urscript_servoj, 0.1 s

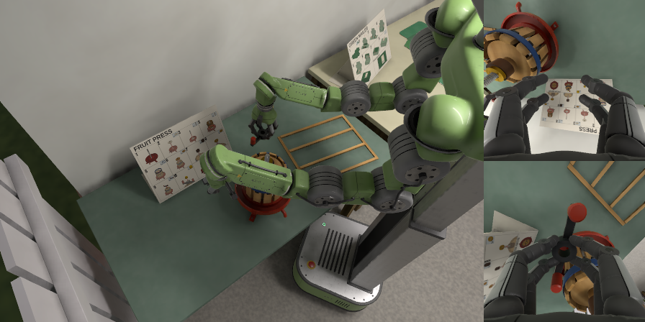R joints -18 1 65 37 134 128 -25, 536 -47 189, 0 1 -100, -100 5 0, 14, tips 19 -15 146, 18 15 146, -18 16 146, -18 -15 145. L joints 18 0 72 40 75 -141 -84, 559 266 270, 12 -30 -94, 63 76 -16, 51, tips 18 33 146, 18 -33 146, -18 -34 146, -18 33 146. Torso joints 827. Base. Camera 279 755 1220, 22 -51 -83, -92 -40 0
servoj([-0.3157, 0.0125, 1.1365, 0.6471, 2.3439, 2.2416, -0.4386]) # right
rq_move(227) # right
set_thumb([0.019, -0.015, 0.146]) # right
set_index([0.018, 0.015, 0.146]) # right
set_middle([-0.018, 0.016, 0.146]) # right
set_ring([-0.018, -0.015, 0.145]) # right
servoj([0.3134, 0.0022, 1.2603, 0.6934, 1.3073, -2.4587, -1.4737]) # left
rq_move(153) # left
set_thumb([0.018, 0.033, 0.146]) # left
set_index([0.018, -0.033, 0.146]) # left
set_middle([-0.018, -0.034, 0.146]) # left
set_ring([-0.018, 0.033, 0.146]) # left
set_torso([0.827])
set_base([0.000, 0.000, 0.0000])

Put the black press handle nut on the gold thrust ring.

servoj([-0.3725, 0.0269, 1.2882, 0.5245, 2.2924, 2.3219, -0.9139]) # right
rq_move(255) # right
set_thumb([0.018, 0.007, 0.135]) # right
set_index([0.018, -0.015, 0.130]) # right
set_middle([-0.018, -0.013, 0.131]) # right
set_ring([-0.018, 0.012, 0.131]) # right
servoj([0.3137, 0.0000, 1.2613, 0.6951, 1.3074, -2.4585, -1.4739]) # left
rq_move(152) # left
set_index([0.018, -0.034, 0.146]) # left
set_ring([-0.018, 0.035, 0.146]) # left
set_base([0.000, 0.000, -0.0003])
